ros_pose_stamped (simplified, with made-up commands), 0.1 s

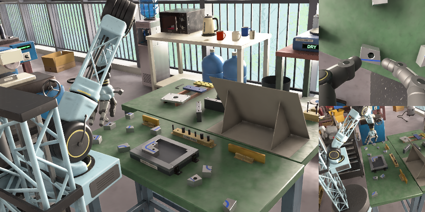R 594 343 78, 0 0 -100, -97 -23 0, 37, tips 0 -31 176, 30 125 157, 0 29 178, -30 124 157. Camera -524 -843 767, 74 56 -38, 57 -82 -9
pose: {position: {x: 0.5936, y: 0.3430, z: 0.0780}, orientation: {x: 0.784, y: -0.621, z: -0.002, w: 0.001}}
gripper: {position: 0.0369}
thumb: {thumb_x: 0.0000, thumb_y: -0.0314, thumb_z: 0.1758}
index: {index_x: 0.0303, index_y: 0.1248, index_z: 0.1568}
middle: {middle_x: 0.0000, middle_y: 0.0288, middle_z: 0.1780}
ring: {ring_x: -0.0303, ring_y: 0.1245, ring_z: 0.1570}

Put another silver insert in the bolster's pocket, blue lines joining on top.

pose: {position: {x: 0.5938, y: 0.3431, z: 0.0759}, orientation: {x: 0.784, y: -0.621, z: -0.001, w: 0.000}}
gripper: {position: 0.0367}
thumb: {thumb_x: 0.0000, thumb_y: -0.0316, thumb_z: 0.1758}
index: {index_x: 0.0303, index_y: 0.1251, index_z: 0.1567}
middle: {middle_x: 0.0000, middle_y: 0.0289, middle_z: 0.1776}
ring: {ring_x: -0.0303, ring_y: 0.1243, ring_z: 0.1573}
